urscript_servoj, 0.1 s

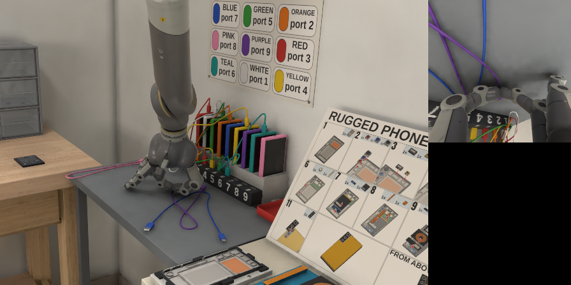R joints 49 70 34 102 -63 12 -87, 622 -110 11, 31 24 -92, -31 94 14, 0, tips 0 -10 159, 30 108 170, 0 8 162, -30 103 172. Torso joints 917. Base. Camera -263 -810 473, 80 53 -29, 56 -83 4
servoj([0.8476, 1.2139, 0.5867, 1.7847, -1.1035, 0.2057, -1.5267])
rq_move(255)
set_thumb([0.000, -0.010, 0.159])
set_index([0.030, 0.108, 0.170])
set_middle([0.000, 0.008, 0.162])
set_ring([-0.030, 0.103, 0.172])
set_torso([0.917])
set_base([0.000, 0.000, 0.0000])

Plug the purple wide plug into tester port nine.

set_thumb([0.000, -0.012, 0.157])
set_index([0.030, 0.117, 0.164])
set_middle([0.000, 0.008, 0.159])
set_ring([-0.030, 0.113, 0.166])
set_base([0.000, 0.000, -0.0002])
